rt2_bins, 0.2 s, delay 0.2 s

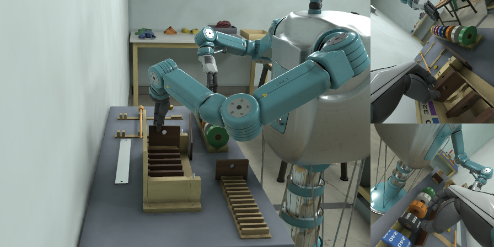R 293 -343 174, 0 0 -100, -2 100 0, 40, tips 15 19 124, 24 74 125, 6 74 125. L 505 -14 145, 13 0 -99, -2 100 0, 6, tips 15 -36 124, 24 -57 126, 6 -58 125. Base. Camera 531 1236 601, -8 -94 -34, -100 8 3

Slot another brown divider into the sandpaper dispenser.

0 128 128 128 128 128 128 148 128 128 128 128 128 128 128 128 128 131 128 127 123 130 130 255 128 128 128 128 128 128 128 128 128 128 128 128
